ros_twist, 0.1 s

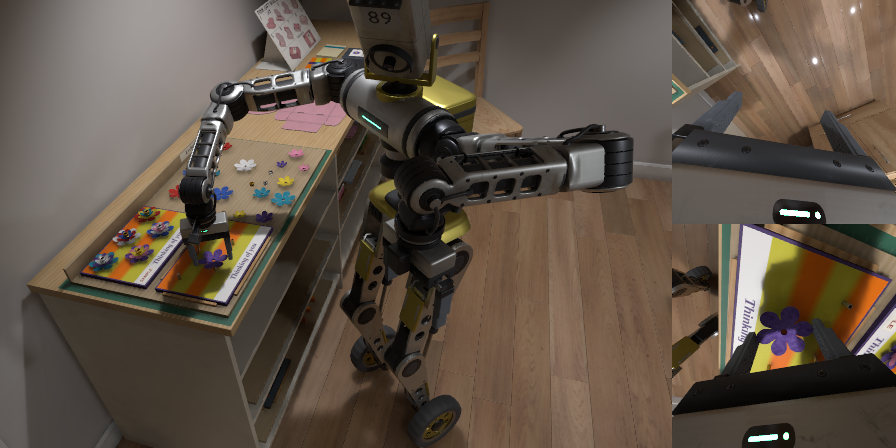R 498 -152 68, 0 0 -100, 95 -31 0, 75. L 323 429 349, 0 0 -100, 0 100 0, 110. Base. Camera 690 855 949, -37 -68 -63, -86 51 -4

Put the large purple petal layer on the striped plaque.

right_twist: {linear: {x: 0.002, y: 0.005, z: -0.038}, angular: {x: 0.00, y: 0.00, z: 0.00}}
right_gripper: {position: 0.075}
left_twist: {linear: {x: 0.000, y: 0.000, z: 0.000}, angular: {x: 0.00, y: 0.00, z: 0.00}}
left_gripper: {position: 0.110}
cmd_vel: {linear: {x: 0.000, y: 0.000}, angular: {z: 0.00}}
